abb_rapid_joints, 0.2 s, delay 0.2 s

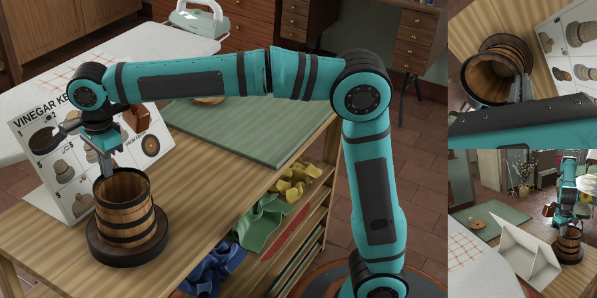R joints -35 9 88 1 84 135, 623 399 172, -2 0 -100, 99 -17 -2, 3. Camera -172 965 938, 49 -63 -60, -79 -62 0
MoveAbsJ [-35.1,9.1,87.8,0.7,83.6,134.8], vmax, fine, tool0;
g_MoveTo 2.8;

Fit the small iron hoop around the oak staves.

g_MoveTo 16.8;
